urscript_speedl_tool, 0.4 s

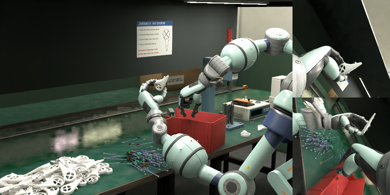R 165 385 1561, 1 98 22, -99 -2 12, 7, tips 15 31 124, 15 62 125, 6 44 74, -10 40 66. L 44 275 1550, 42 -38 82, 86 46 -23, 33, tips 14 -19 124, 24 -67 126, 6 -67 126, -10 -43 56. Camera 539, 0 20 98, 100 0 0

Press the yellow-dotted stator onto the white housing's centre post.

speedl(in_tool([0.124, 0.039, 0.127, -0.08, -0.25, -0.42]), a=5) # right
rq_move(236) # right
set_thumb([0.000, 0.000, 0.000]) # right
set_index([0.000, 0.000, 0.000]) # right
set_middle([0.000, 0.000, 0.000]) # right
set_ring([0.000, 0.000, 0.000]) # right
speedl(in_tool([0.000, 0.000, 0.000, 0.00, 0.00, 0.00]), a=5) # left
rq_move(206) # left
set_thumb([0.000, 0.000, 0.000]) # left
set_index([0.000, 0.000, 0.000]) # left
set_middle([0.000, 0.000, 0.000]) # left
set_ring([0.000, 0.000, 0.000]) # left
